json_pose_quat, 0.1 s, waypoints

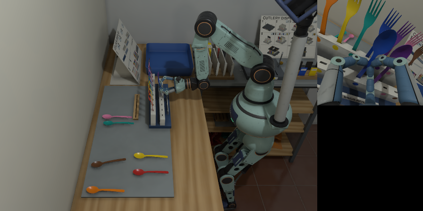R 513 -70 971, 99 4 -15, 4 -100 2, 8, tips 0 -14 132, 9 6 132, -9 6 131. Base. Camera 531 1266 1973, -1 -76 -65, -100 0 2
{"arm": {"position": [0.513, -0.070, 0.971], "rotation": [0.007, -0.758, -0.022, -0.652], "gripper": 0.008, "thumb": [0.000, -0.014, 0.132], "index": [0.009, 0.006, 0.132], "middle": [-0.009, 0.006, 0.131]}, "base": [0.000, 0.000, 0.000]}

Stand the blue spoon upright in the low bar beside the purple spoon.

{"arm": {"position": [0.513, -0.070, 0.969], "rotation": [0.012, -0.758, -0.027, -0.652], "gripper": 0.000, "thumb": [0.000, -0.008, 0.129], "index": [0.008, 0.001, 0.130], "middle": [-0.008, 0.002, 0.130]}}
